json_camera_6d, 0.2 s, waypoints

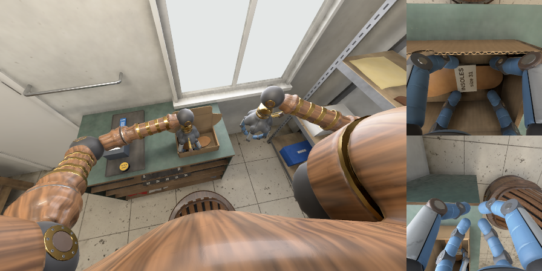R 262 -5 775, 0 50 87, -52 74 -42, 28, tips 0 -24 179, 24 0 179, 0 24 179, -24 0 179. L -93 56 906, -3 50 86, -54 72 -44, 84, tips 0 51 178, 51 0 179, 0 -52 179, -52 0 179. Base. Camera 841, 0 -50 -87
{"right": {"position": [0.262, -0.005, 0.775], "rotation": [0.852, 0.453, -0.263, -0.524, 0.740, -0.421], "gripper": 0.028, "thumb": [0.000, -0.024, 0.179], "index": [0.024, 0.000, 0.179], "middle": [0.000, 0.024, 0.179], "ring": [-0.024, 0.000, 0.179]}, "left": {"position": [-0.093, 0.056, 0.906], "rotation": [0.843, 0.478, -0.247, -0.537, 0.720, -0.439], "gripper": 0.084, "thumb": [0.000, 0.051, 0.178], "index": [0.051, 0.000, 0.179], "middle": [0.000, -0.052, 0.179], "ring": [-0.052, 0.000, 0.179]}, "base": [0.000, 0.000, 0.000]}

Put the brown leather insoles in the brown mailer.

{"right": {"position": [0.262, -0.005, 0.775], "rotation": [0.852, 0.453, -0.263, -0.524, 0.740, -0.421], "gripper": 0.028, "thumb": [0.000, -0.024, 0.179], "index": [0.024, 0.000, 0.179], "middle": [0.000, 0.024, 0.179], "ring": [-0.024, 0.000, 0.179]}, "left": {"position": [-0.093, 0.056, 0.904], "rotation": [0.843, 0.479, -0.245, -0.537, 0.721, -0.439], "gripper": 0.084, "thumb": [0.000, 0.051, 0.179], "index": [0.054, -0.001, 0.180], "middle": [0.000, -0.052, 0.179], "ring": [-0.052, 0.000, 0.179]}, "base": [0.000, 0.000, 0.000]}
